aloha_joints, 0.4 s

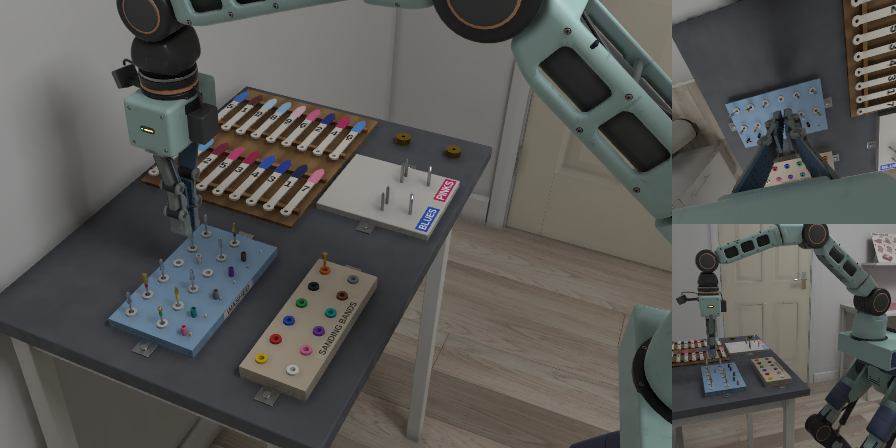R joints 7 45 -2 65 2 69 0, 644 -91 96, 1 0 -100, -16 -99 0, 4. Torso joints 236. Base. Camera 272 603 686, 19 -77 -61, -96 -26 2
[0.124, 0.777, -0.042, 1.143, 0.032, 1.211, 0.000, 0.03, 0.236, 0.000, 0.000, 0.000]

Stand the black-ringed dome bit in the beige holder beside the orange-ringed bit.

[0.140, 0.530, -0.048, 1.546, 0.028, 1.061, -0.029, 0.00, 0.236, 0.000, 0.000, 0.000]
